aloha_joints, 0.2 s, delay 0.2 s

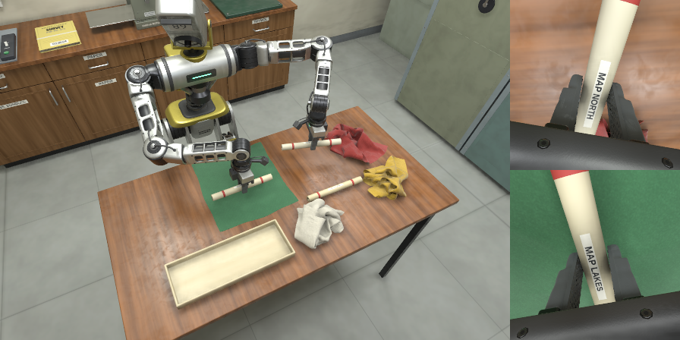R joints 69 8 -76 78 -113 96 -24, 460 13 854, 0 -1 -100, 100 1 0, 27. L joints 105 70 -115 107 -88 78 -71, 408 350 901, 0 0 -100, -96 28 0, 27. Torso joints 392. Base. Camera 1165 -265 1845, -59 28 -76, 42 91 1
[1.838, 1.225, -2.015, 1.864, -1.542, 1.364, -1.234, 0.25, 1.196, 0.135, -1.325, 1.365, -1.978, 1.677, -0.416, 0.25, 0.392, 0.000, 0.000, 0.000]

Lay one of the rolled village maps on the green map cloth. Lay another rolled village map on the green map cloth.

[1.827, 1.209, -2.003, 1.858, -1.532, 1.363, -1.060, 0.22, 1.185, 0.087, -1.343, 1.308, -1.996, 1.645, -0.413, 0.22, 0.392, 0.000, 0.000, 0.000]
